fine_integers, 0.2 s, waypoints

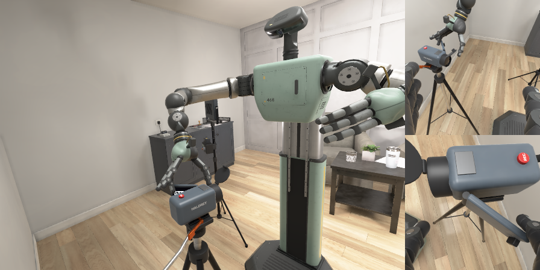R 644 -67 1036, 26 50 -83, 96 -24 16, 112, tips 0 -65 145, 23 99 132, 0 64 147, -23 101 130. L 436 255 1216, 24 -89 -39, -97 -24 -4, 126, tips 0 76 145, 23 -74 147, 0 -74 147, -23 -74 147. Camera 999 392 1323, -66 -72 -21, -72 69 -9
64362,-6651,103634,-21678,-17699,-7977,11198,0,-6529,14479,2303,9898,13237,0,6438,14679,-2303,10149,13025,43554,25468,121636,17016,-13727,11669,12610,0,7576,14485,2303,-7410,14652,0,-7410,14652,-2303,-7410,14652

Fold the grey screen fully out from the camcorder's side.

62309,-7635,103659,-22852,-16615,-8210,11163,0,-6534,14471,2303,10316,12839,0,6329,14690,-2303,10299,12927,43549,25427,121652,17023,-13746,11676,12610,0,7576,14485,2303,-7410,14652,0,-7410,14652,-2303,-7410,14652
